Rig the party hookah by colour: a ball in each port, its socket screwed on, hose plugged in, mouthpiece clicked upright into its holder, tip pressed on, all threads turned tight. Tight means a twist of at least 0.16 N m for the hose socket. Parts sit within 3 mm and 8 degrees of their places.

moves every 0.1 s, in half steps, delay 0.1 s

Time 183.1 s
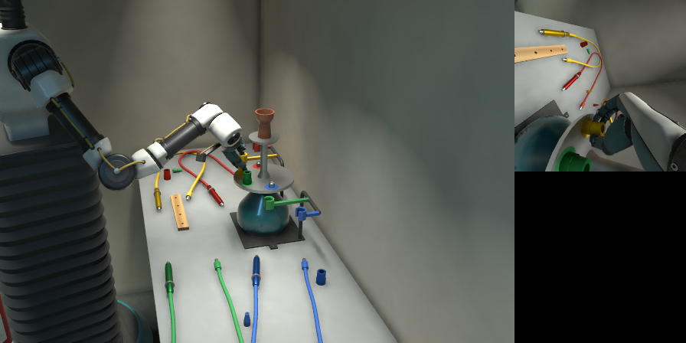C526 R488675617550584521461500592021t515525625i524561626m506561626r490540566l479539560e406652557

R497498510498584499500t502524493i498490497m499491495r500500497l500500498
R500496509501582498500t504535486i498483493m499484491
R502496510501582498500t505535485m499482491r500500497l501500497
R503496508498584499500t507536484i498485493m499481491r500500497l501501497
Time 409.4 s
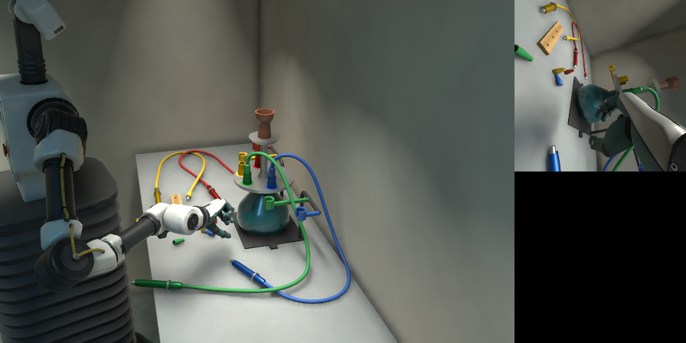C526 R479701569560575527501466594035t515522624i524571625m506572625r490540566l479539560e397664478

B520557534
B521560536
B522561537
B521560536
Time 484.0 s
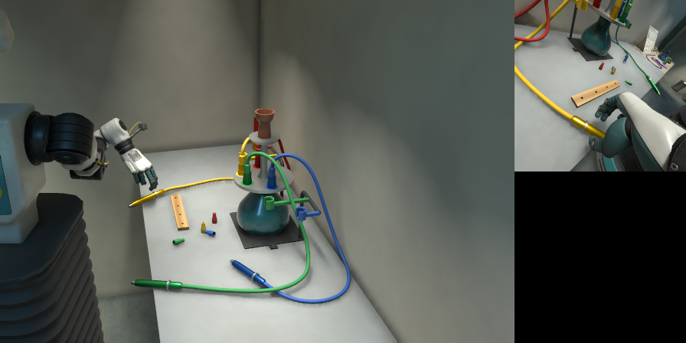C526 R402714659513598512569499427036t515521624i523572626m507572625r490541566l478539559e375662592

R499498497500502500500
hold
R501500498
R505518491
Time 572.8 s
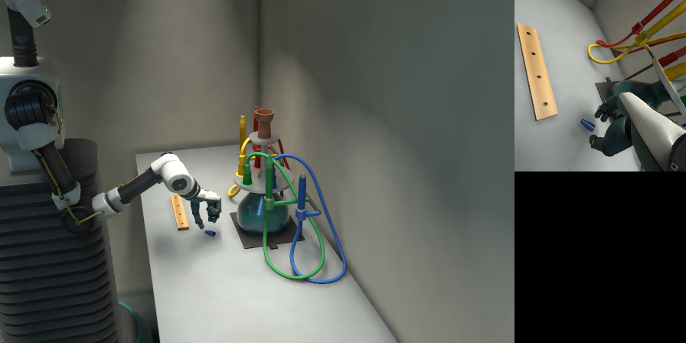C526 R461716598512599491562500578032t515523624i524570625m506571625r490540566l478539560e369695576

R499496502
R499496502
hold
R499496502
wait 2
R503512506
R511526510
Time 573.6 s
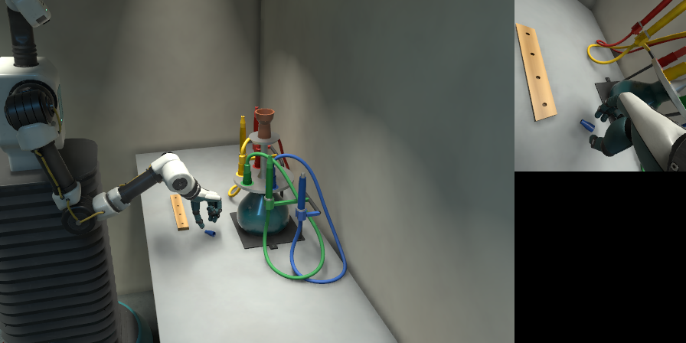C526 R461716598512599491562500578032t515523624i524570625m506571625r490540566l478539560e370695576

R511534510
R508532506
R504530502
R503526499
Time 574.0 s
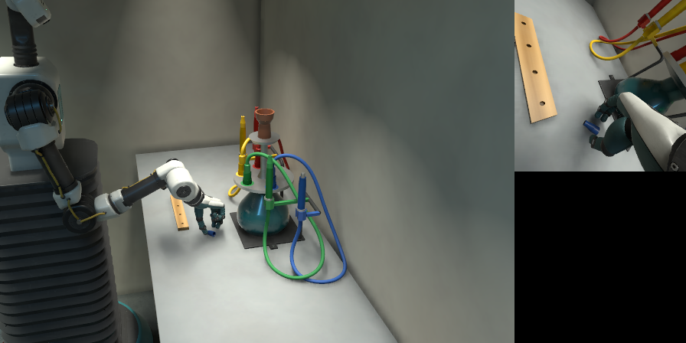C526 R464723600511599491562500578032t515523624i524570625m506571625r490540566l478539560e370695577

R500516500
hold
hold
Rt500505500i500497500m500496500
hold
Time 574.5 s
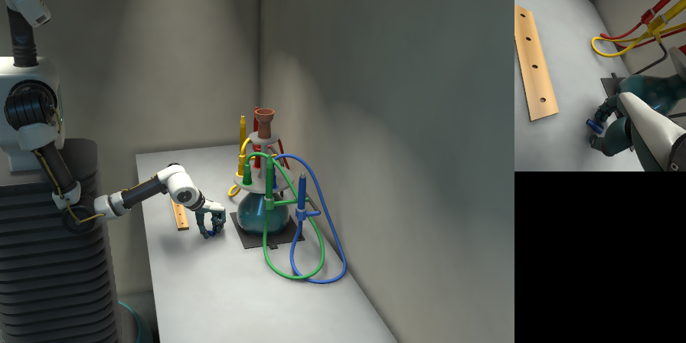C526 R464726600512599491562500578032t515523624i524570625m506571625r490540566l478539560e369695577

Rt500505500i500496500
Rt500504500i500496500m500496500
Rt500504500i500496500m500496500
Rt500504500i500496500
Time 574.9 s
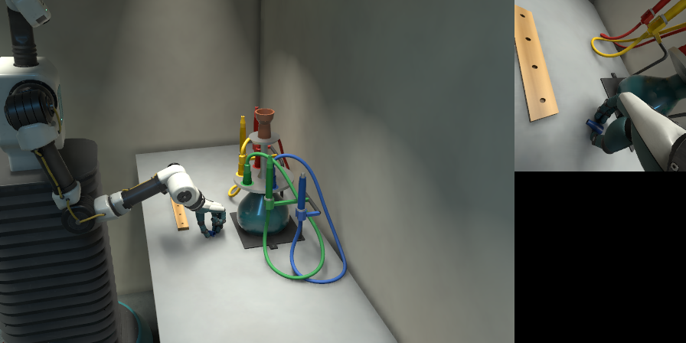C526 R464726600512599491562499578023t515529624i524567625m506566625r490540566l478539560e369695577

R498500499t500504500i500495500m500496500
Rt500504500i500495500m500496500
Rt500504500i500495500m500496500
Rt500499500i500494500m500501500
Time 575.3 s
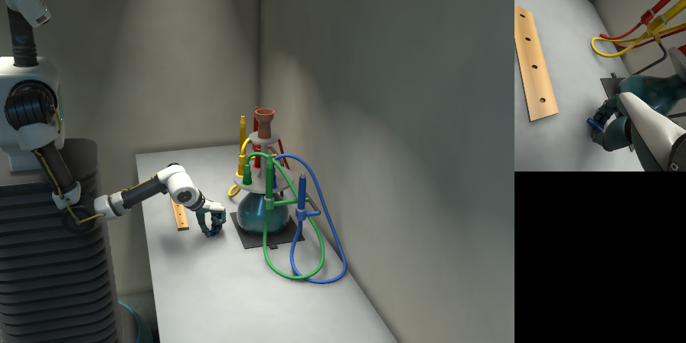C526 R464726600512599492562499578015t515533625i524564626m506562625r490540566l478539560e369695577

Ri500494500
Rt500505498i500498499m500498499
Rt501514496i499496498m500494498r500500498l501501498
Rt502522493i498493497m499490497r500500497
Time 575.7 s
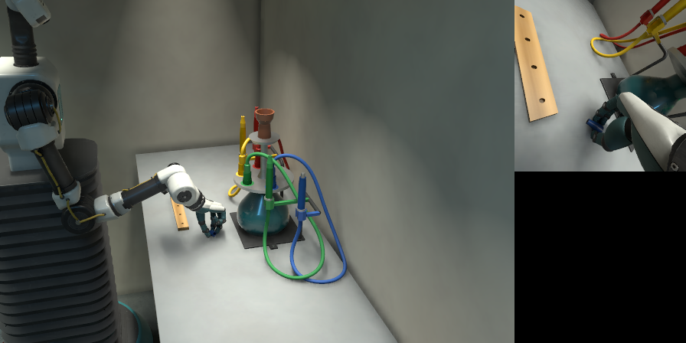C526 R464726600512599492562499578015t515532625i524560626m506563625r490540566l478539560e369695577

R497498501t502522492i498490496m499490496l501501497
R497484501t502520493r500500497
R500466500i498489496r500500497l501500498
R510442494504504500500l500500498
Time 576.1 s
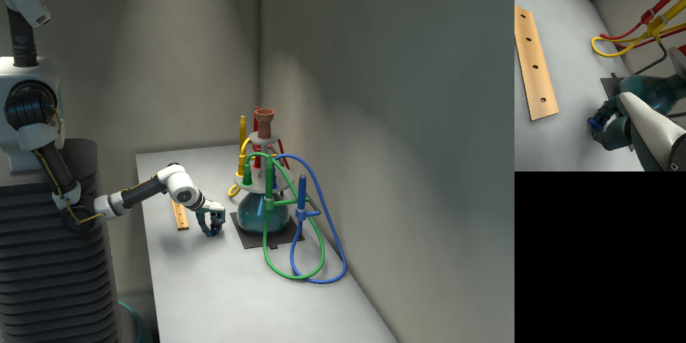C526 R464725599511599491562500578011t515535624i524561625m506561625r490540563l479540557e369695577

R523430485513510500500m500490496r500500497l500500498
R541438469527520500500
R553452458538526501500r500501497l500501498
R555454450543528504500
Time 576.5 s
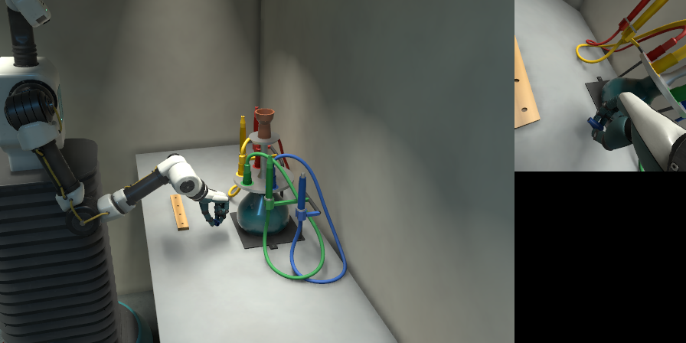C526 R469713597511599500568492573011t515535624i523561625m506561625r490540559l479540554e375693569

R553446446544530507500
R546438445546530508500r500501498l500501498
R542432445546528508500
R538424443545528510500
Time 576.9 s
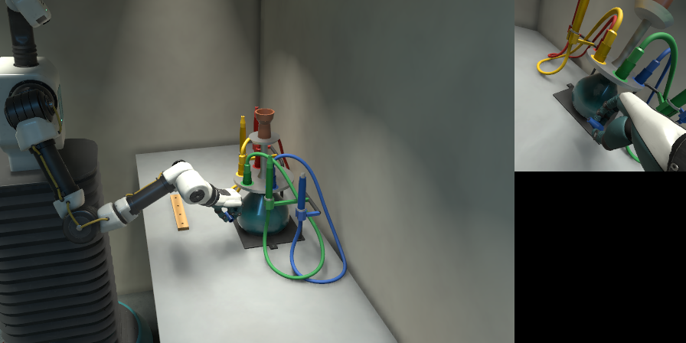C526 R481703586509595529582476552011t515535624i523561625m506561625r490541557l478541552e382686547

R537420442544528511500i499490497r500502499
R535414441544526511500
R530412441542524510500
R528408442542524510500
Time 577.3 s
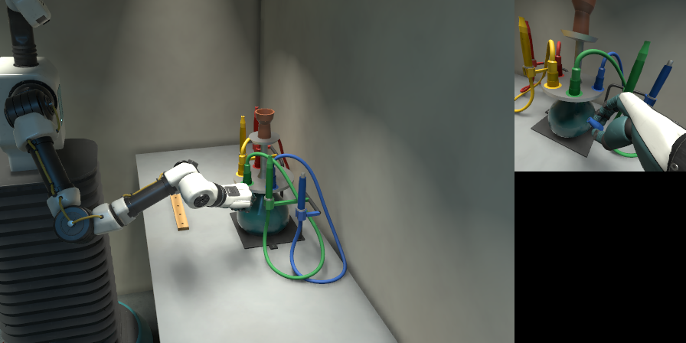C526 R489686575510582556592471526011t515535624i524561625m507561625r490543556l478541551e385674529

R524410445540524509500
R524408445539522507500
R525410448539520507500
R538416448542522506500
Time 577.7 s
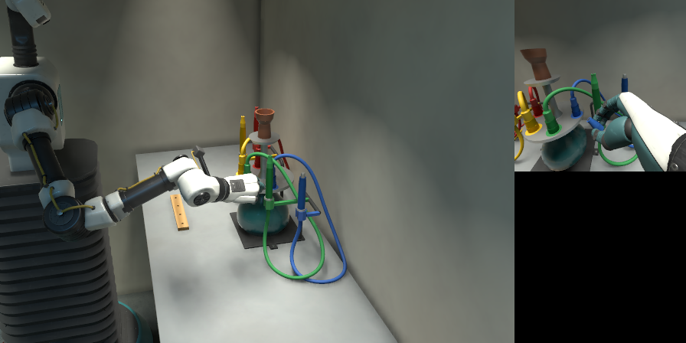C526 R495667563517563576596473501011t515535624i524561625m507561625r490543556l478541551e385662516

R553426451543524504500
R569440459544526502500
R581454470546526503500
R591464486547524504500
